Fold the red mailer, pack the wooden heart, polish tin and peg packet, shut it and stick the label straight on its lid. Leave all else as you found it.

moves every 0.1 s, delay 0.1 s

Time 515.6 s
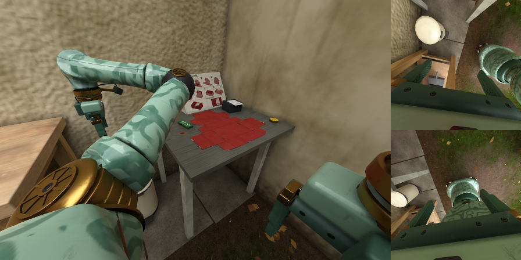C530 R536555260499600500553500415110e584500205 L418562351501600500553500415110e488519345 E558530

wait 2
B501499503
B503498505
R500500500 B505497508
B506495511
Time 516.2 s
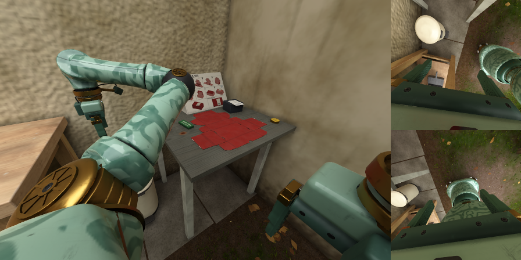C530 R536555260499600500553500415110e583500205 L418563351501600500553500415110e488519345 E558530

B508494513
B509494515
L500499499 B511493518
B512492521
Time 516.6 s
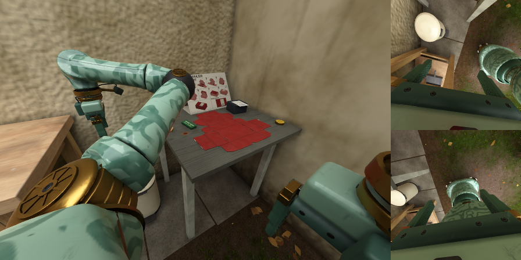C530 R536555260499600500553500415110e583500204 L418563351501600500553500415110e488519345 E558530

R500499499 B513490524
B515489526
B517489528
R500500500 B517488529
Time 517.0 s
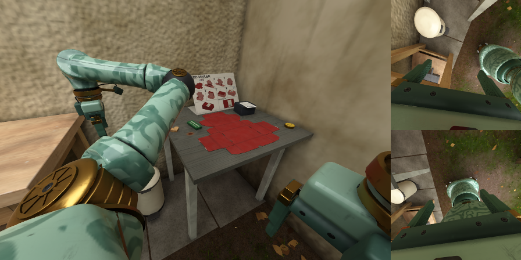C530 R536555260499600500553500415110e583500204 L418562351501600500553500415110e489519345 E558530

B518487532
L499499499 B520487534
B522486536
B522485538
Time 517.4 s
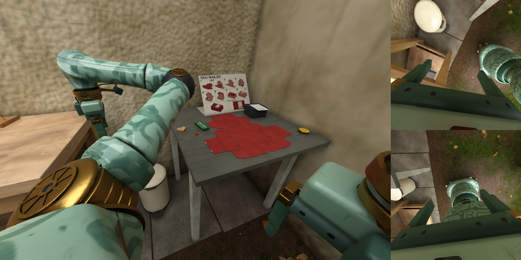C530 R536555260499600500553500415110e582500204 L418562351501600500553500415110e489519345 E558530

B523484540
B524484541
B525483543
B526483544
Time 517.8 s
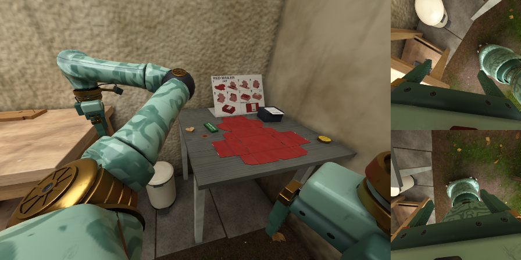C530 R536555260499600500553500415110e582500203 L418562351501600500553500415110e489519345 E558530

B527482545
B527482545
B527482547
B528481548
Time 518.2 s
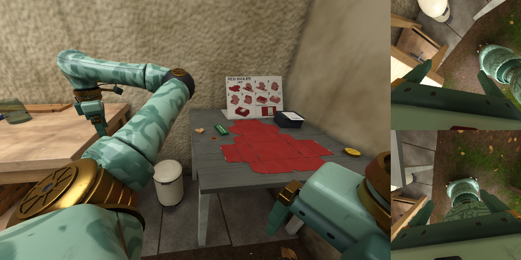C530 R536555260499600500553500415110e582500203 L418562351501600500553500415110e489519345 E558530

B528481547
B529481549
B529481549
B529481549
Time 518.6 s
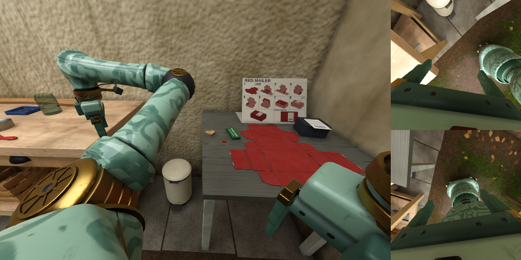C530 R536555260499600500553500415110e582500203 L418562351501600500553500415110e489519345 E558530

B529481549
B529481549
B529481549
B529481549
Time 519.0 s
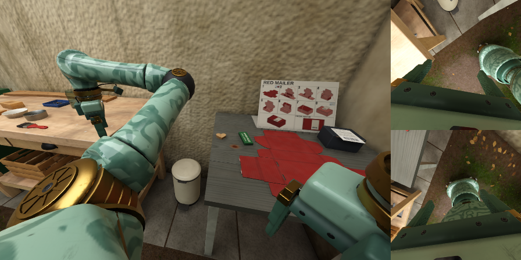C530 R536555260499600500553500415110e582500203 L418562351501600500553500415110e489519345 E558530

B528481548
B528481547
B527482546
B526482545
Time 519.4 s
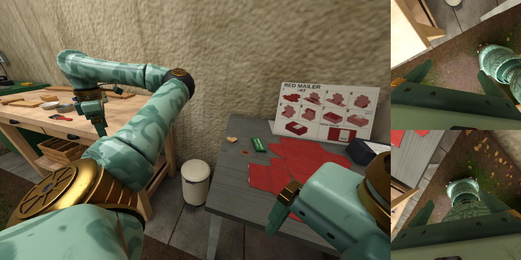C530 R536555260499600500553500415110e582500203 L418562351501600500553500415110e489519345 E558530

B526483544
B525484542
B524484541
B523484540
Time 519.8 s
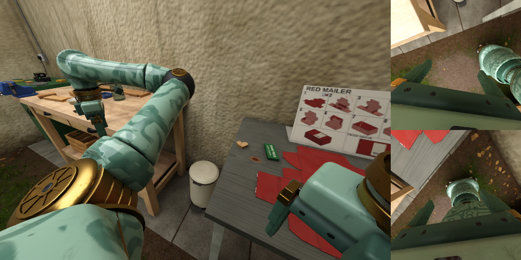C530 R536555260499600500553500415110e582500203 L418562351501600500553500415110e488519345 E558530

B523485538
B522485536
B520486535
B519487533
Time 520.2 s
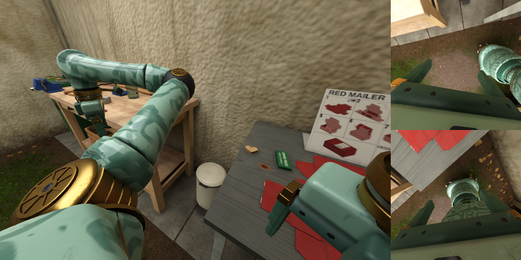C530 R536555260499600499553500415110e582500203 L418562351501600500553500415110e488519345 E558530

B518488530
B516489528
B515490526
B513491523
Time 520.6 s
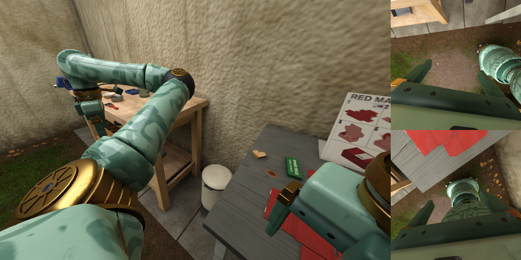C530 R536555260499600500553500415110e582500204 L417562351501600500553500415110e488519345 E558530

B512491521
B511492519
B510493516
B508495513
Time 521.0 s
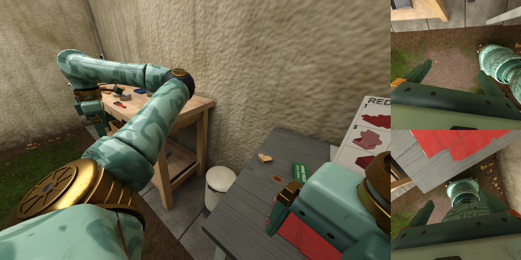C530 R536555260499600500553500415110e583500204 L418562351501600500553500415110e488519345 E558530

B506496511
B505496509
B503497505
B501499503
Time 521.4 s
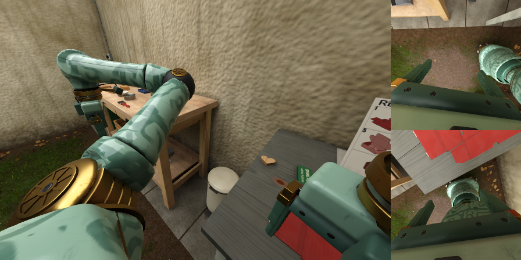C530 R536555260499600500553500415110e583500205 L418563351501600500553500415110e488519345 E558530

hold
hold
hold
hold
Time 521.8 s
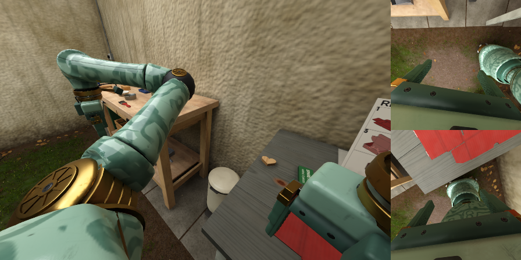C530 R536555260499600500553500415110e584500205 L418563351501600500553500415110e488519345 E558530

hold
R498500500500501501500
R497500500500502504500
R495501501500502506500e503503499
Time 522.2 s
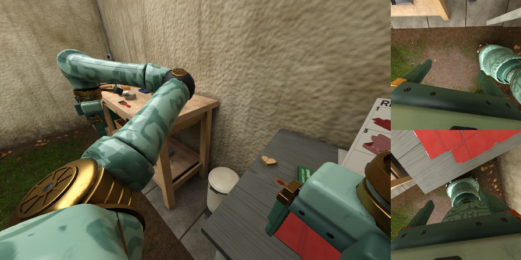C530 R536555260498600499553501415110e584500205 L418562351501600500553500415110e488519345 E558530

R493501502500503509500e504503497
R491500503500505511500e505505497
R490500504499507514500e507508497
R489499506499509517500e508509496
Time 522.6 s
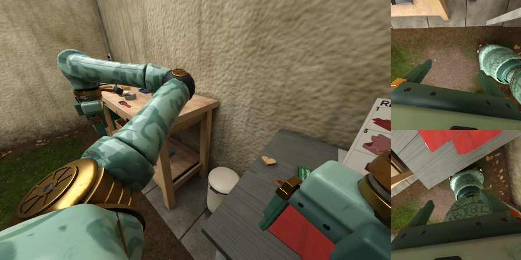C530 R533555261485599500547507412110e586502204 L418563351501600500553500415110e488519345 E558530

R487497508499510520500e511513495
R487494510499512522500e513516494
R487491513499514524500e512515493
R489488516499517526500e512515491
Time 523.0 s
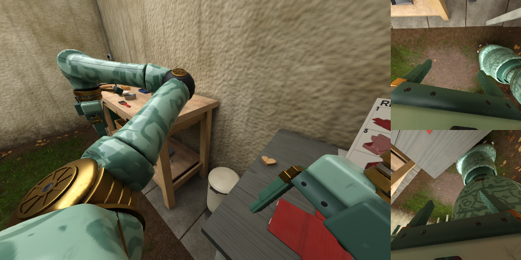C530 R527554265457590503528517406110e590507202 L418563351501600500553500415110e488519345 E558530

R491485521498520529500e514520491
R497480525497522531500e514521490
R504477530496525533500e513521490
R513476535495529535500e514524487
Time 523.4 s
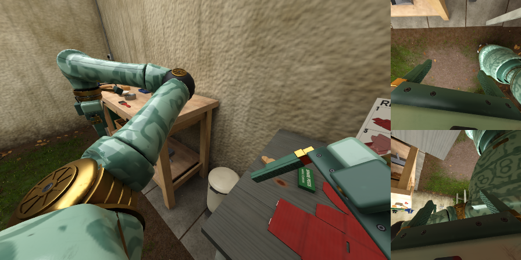C530 R525547275427566518492517402110e595514199 L418563351501600500553500415110e488519345 E558530

R525476541493532537500e514527486
R539477543491534538500e512527487
R554483545489537540500e512528484
R572492545488540541500e511529482
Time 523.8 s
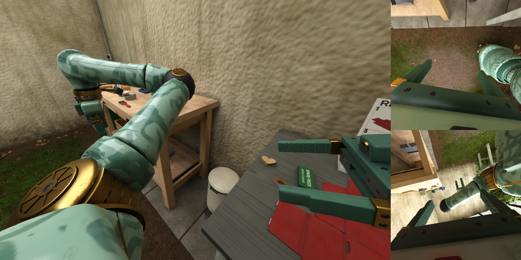C530 R538538292418527550445489417110e600524194 L418563351501600500553500415110e488519345 E558530

R588505541485542542500e510531481
R599518532484543542500e508530480
R605525520486542539500e507526478
R604521506490539531500e505519477
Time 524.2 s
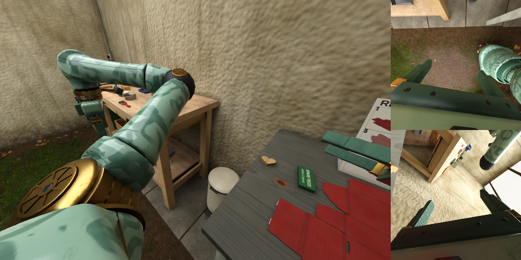C530 R575542308453503588431436466110e604535187 L418563351501600500553500415110e488519345 E558530

R600517492492537524500e504514475
R597517481492536520500e503510474
R591526471490533519500e502510476
R585535462487531520500e501510475
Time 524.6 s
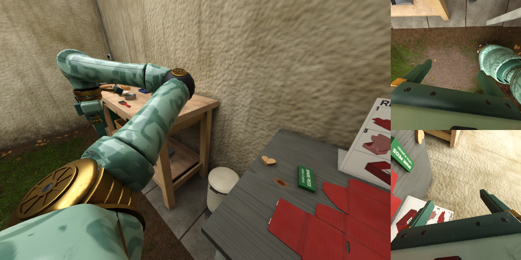C530 R617551303502507600451413507110e605541177 L418562351501600500553500415110e488519345 E558530

R574542454484528522500e500510475
R561547447482524523500e498509474
R546549443482520524500e498508476
R533550441483516525500e497507475
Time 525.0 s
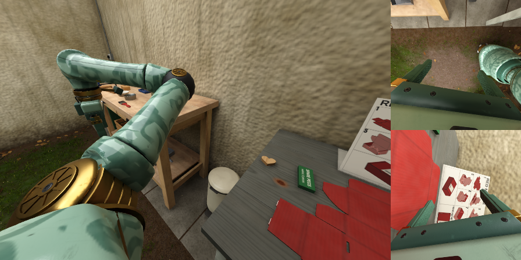C530 R645570283532535588490409540110e605545167 L418563351501600500553500415110e488519345 E558530

R520549442484514529500e497505478
R509536454487516535500e498502489
R502520472490522538500e501499505
R499507489492525535500e503496517
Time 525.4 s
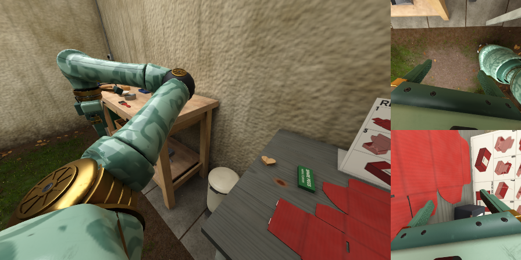C530 R653587261527566570540426554110e604547158 L418562351501600500553500415110e488519345 E558530

R497501494492527531500e503495520
R496498494493527528500e503496520
R495496493492527526500e502496519
R494496493492526523500e502496519
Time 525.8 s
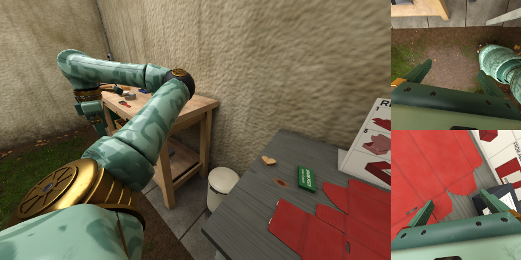C530 R651588258518583553585460534110e605546165 L418562351501600500553500415110e488519345 E558530

R494495493492526521500e501496518
R493494492491526519500e500496517
R493494492491524517500e500496517
R493494492491524515500e499496515
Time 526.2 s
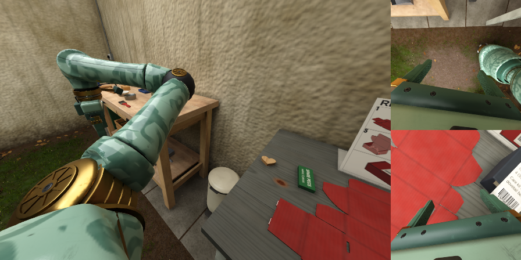C530 R648586255509592538599490502110e605544172 L418562351501600500553500415110e488519345 E558530

R493493491491523513500e499496514
R493492492491521511500e499497514
R494493492492519510500e499497513
R495494493492518508500e499497512
